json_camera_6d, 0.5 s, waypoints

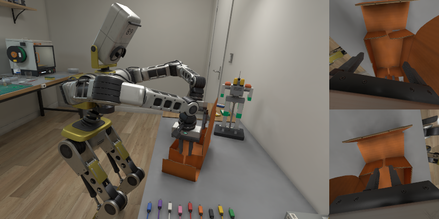R 87 175 780, 0 90 45, -94 -15 32, 27. L 138 74 929, -12 99 8, 78 15 -60, 110. Base. Camera 488, 6 -94 -33
{"right": {"position": [0.087, 0.175, 0.780], "rotation": [-0.351, 0.418, -0.838, -0.936, -0.154, 0.316], "gripper": 0.027}, "left": {"position": [0.138, 0.074, 0.929], "rotation": [0.609, 0.015, 0.793, 0.783, 0.145, -0.605], "gripper": 0.110}, "base": [0.000, 0.000, 0.000]}

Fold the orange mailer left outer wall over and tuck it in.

{"right": {"position": [0.087, 0.188, 0.784], "rotation": [-0.352, 0.413, -0.840, -0.936, -0.165, 0.311], "gripper": 0.030}, "left": {"position": [0.174, 0.069, 0.958], "rotation": [0.956, -0.080, 0.281, 0.290, 0.134, -0.948], "gripper": 0.110}, "base": [0.000, 0.000, 0.000]}
